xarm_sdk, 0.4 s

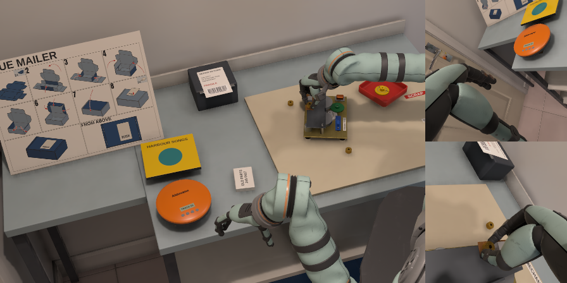R 426 -440 69, 1 0 -100, 87 -49 0, 4, tips 13 27 104, 14 50 105, 6 37 54. L 392 103 193, 0 0 -100, -100 0 0, 81, tips 13 10 103, 18 -89 104, 3 -89 105. Base. Camera 83 775 1222, 33 -62 -71, -92 -40 -8
right.set_servo_cartesian([426.0, -440.2, 68.9, 179.8, -0.4, 60.7])
right.set_gripper_position(38)
right.move_thumb(13.4, 27.2, 103.7)
right.move_index(13.8, 49.7, 105.5)
right.move_middle(5.7, 37.1, 53.8)
left.set_servo_cartesian([392.0, 102.6, 193.3, 179.9, 0.1, -90.0])
left.set_gripper_position(850)
left.move_thumb(12.8, 10.3, 103.3)
left.move_index(17.8, -89.0, 104.3)
left.move_middle(3.4, -89.5, 105.3)
base.move(0.0, 0.0, 0.0)

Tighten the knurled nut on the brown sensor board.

right.set_servo_cartesian([424.7, -440.6, 69.0, 179.8, -0.4, 62.6])
right.set_gripper_position(0)
right.move_thumb(13.4, 31.7, 102.2)
right.move_index(14.3, 43.8, 103.5)
right.move_middle(5.7, 38.1, 52.1)
left.set_servo_cartesian([391.4, 102.4, 193.6, 180.0, 0.0, -90.0])
